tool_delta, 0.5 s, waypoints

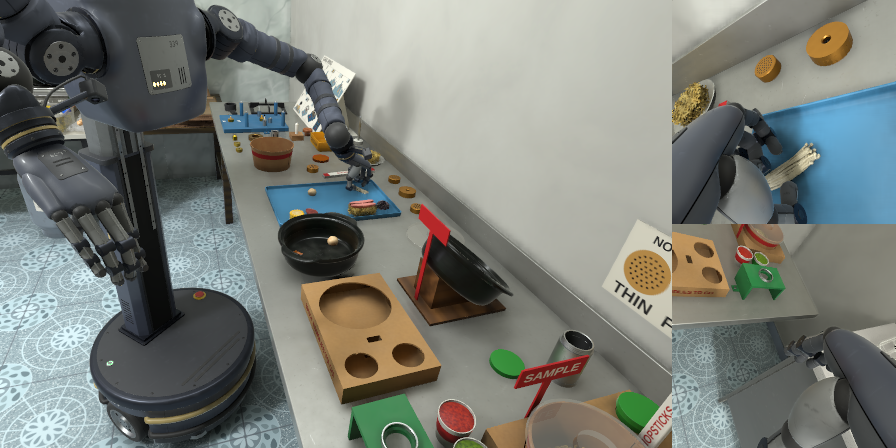R -270 318 430, 0 100 0, 88 0 -48, 96, tips 15 -12 123, 21 106 124, 4 106 125, -13 107 122, -28 104 102. L 117 574 1193, 0 100 0, -70 0 -72, 18, tips 17 -24 106, 17 -70 108, 7 -44 74, -10 -40 66, -21 -39 59. Base. Camera 582, 4 51 86, 100 -8 0

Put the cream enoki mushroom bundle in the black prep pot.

R500500500 L500500509500500500491t500495500i501509500m500500500r500500500l500500499 B500500500
